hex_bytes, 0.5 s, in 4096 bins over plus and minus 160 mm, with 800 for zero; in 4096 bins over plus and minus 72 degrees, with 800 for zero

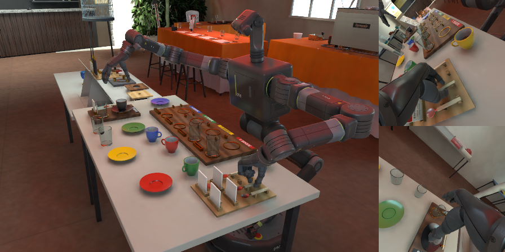R -353 395 1450, 0 100 0, -89 0 -45, 96, tips 15 -12 123, 21 106 124, 4 106 125, -13 107 122, -28 104 102. L 226 589 861, 0 100 0, 48 0 -87, 5, tips 15 -33 124, 15 -62 125, 6 -43 74, -10 -40 66, -22 -39 60. Base. Camera 622, 1 40 91, 100 -1 0

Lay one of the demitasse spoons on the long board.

800800800800800800000800800800800800800800800800800800800800800800801808810800800800FFF7FD7B880180B84A803800800800800800800800800800800800800
